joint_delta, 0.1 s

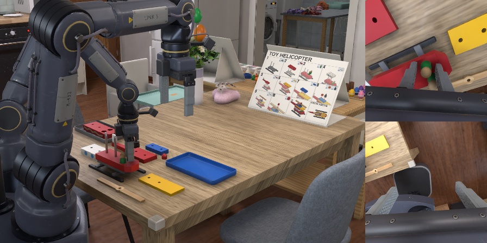R joints -24 5 -6 90 -19 91 19, 385 -203 357, 0 0 -100, 0 -100 0, 110. L joints -12 34 -12 111 -21 39 5, 430 200 66, 0 0 -100, -24 -97 0, 34. Torso joints 465. Base. Camera -161 -1186 693, 47 82 -32, 87 -50 0

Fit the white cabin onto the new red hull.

L499496500500501504499500 B500500500
